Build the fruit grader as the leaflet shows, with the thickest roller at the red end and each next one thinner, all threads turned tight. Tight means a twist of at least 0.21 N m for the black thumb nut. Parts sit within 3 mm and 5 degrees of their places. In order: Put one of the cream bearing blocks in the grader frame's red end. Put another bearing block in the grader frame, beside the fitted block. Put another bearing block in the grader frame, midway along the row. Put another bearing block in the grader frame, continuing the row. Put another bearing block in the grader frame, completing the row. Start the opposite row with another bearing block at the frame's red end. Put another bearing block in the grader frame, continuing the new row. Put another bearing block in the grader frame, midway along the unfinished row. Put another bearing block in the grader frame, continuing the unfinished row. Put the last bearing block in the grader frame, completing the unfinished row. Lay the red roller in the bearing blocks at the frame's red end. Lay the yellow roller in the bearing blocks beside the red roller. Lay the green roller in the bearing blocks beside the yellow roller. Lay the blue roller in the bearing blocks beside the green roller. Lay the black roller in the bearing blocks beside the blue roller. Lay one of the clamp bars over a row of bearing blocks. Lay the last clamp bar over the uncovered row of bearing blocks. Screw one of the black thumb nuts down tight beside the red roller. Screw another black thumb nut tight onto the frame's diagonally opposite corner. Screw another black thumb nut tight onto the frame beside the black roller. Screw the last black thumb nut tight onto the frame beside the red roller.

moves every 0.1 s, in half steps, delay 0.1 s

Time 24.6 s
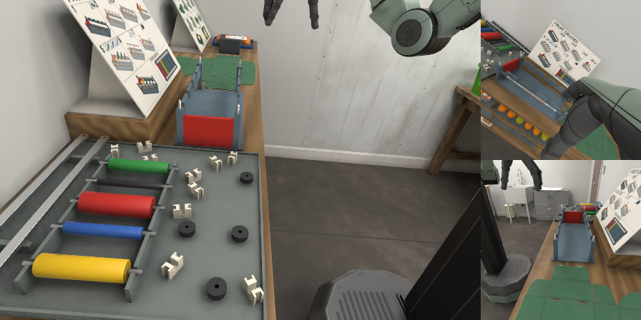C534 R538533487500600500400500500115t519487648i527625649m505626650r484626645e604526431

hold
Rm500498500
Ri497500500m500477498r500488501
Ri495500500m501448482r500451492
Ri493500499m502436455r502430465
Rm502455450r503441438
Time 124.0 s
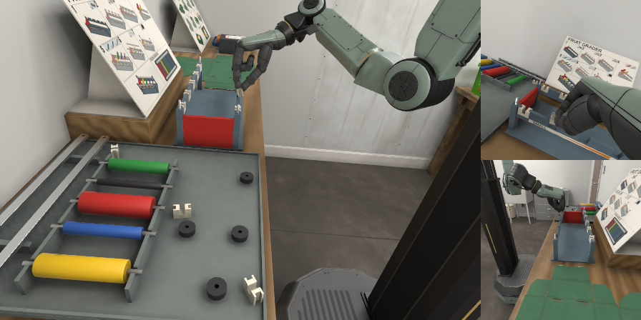C534 R504568445475592469403475502000t520550647i522566649m508554576r486552567e590544395

R504500500
R504500500
R504502498
R499504498
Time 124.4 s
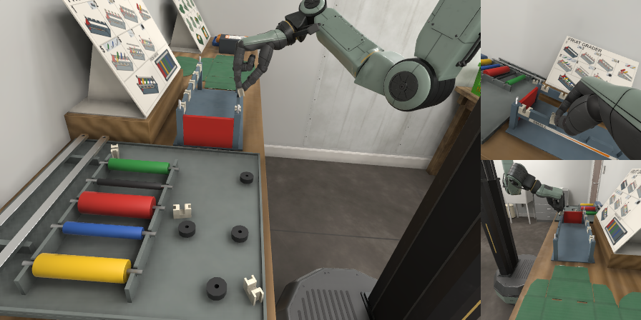C534 R505568445476592469403475502000t520550647i522566649m508554575r486552567e590544394

hold
R500504500
R500506500
hold
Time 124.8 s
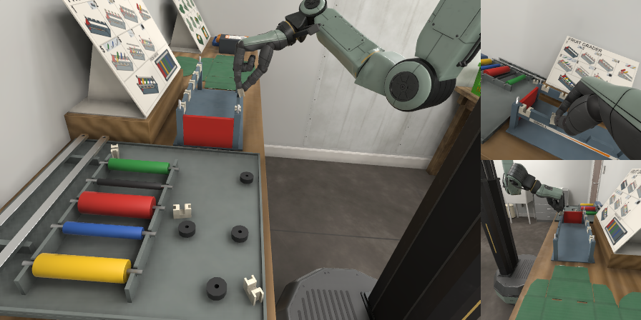C534 R505568445476592469403475502000t520550647i522566649m508554575r486552567e590544394

R500508500
hold
R500506500
R500506500500500500500
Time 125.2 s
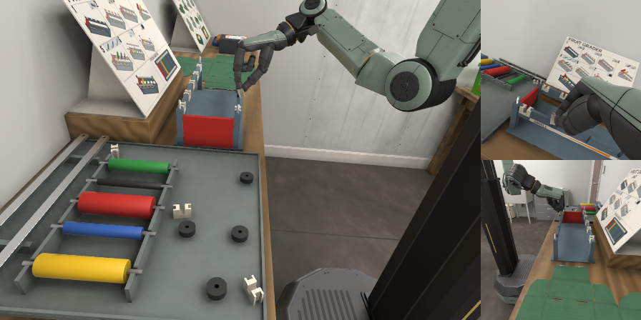C534 R505568444475592469403474501000t520551646i522566649m508554575r486552567e590544394

hold
R500506500500500500500
R498504501
R498502501500500500500
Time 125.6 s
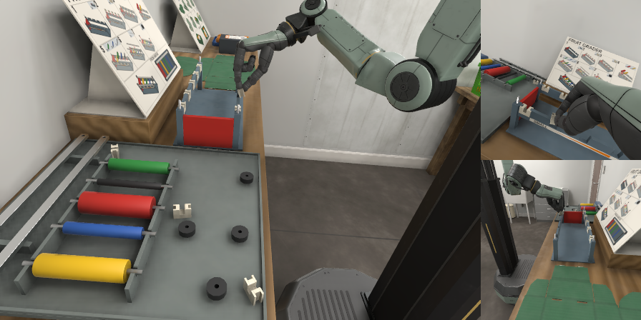C534 R505568444475592469404474501000t520550646i522566649m508554575r486552567e590544394

R497502499
hold
R498500496
R498500494
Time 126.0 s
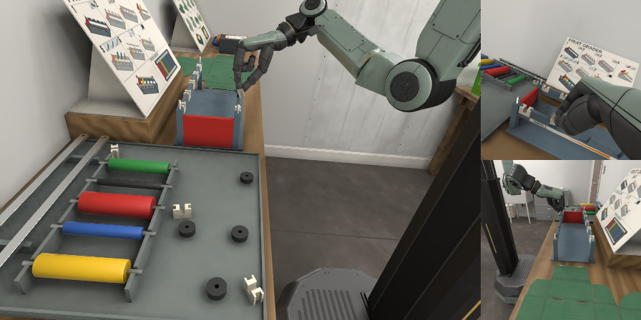C534 R505568444475592470404474501000t520550646i522566649m508554575r486552567e590544394

R497502497
R497504499t500505498i501492497
Rt500500501i500498499m500500501r500500501
R501506502t499493502i499505501m500498510r501497509
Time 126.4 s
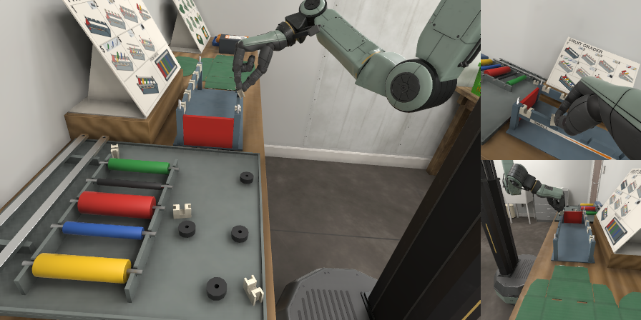C534 R504568444475592469404474501000t520551646i522563649m508554575r486552567e590544394

R502506504t500499500i500501500m500498513r501497512
R499502503t500501500i500499500m500499508r500498507
R496500502m500501500r500501500
R496502502m500500497r500500497
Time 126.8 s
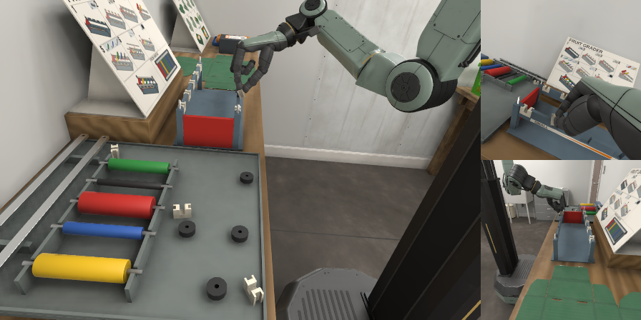C534 R505569444475592469404474501000t520548647i523564649m508552587r487549578e591544394

R498504501i500498499m500500497r500500497
R500506500r500500498
hold
R498506501i500498500m500500499
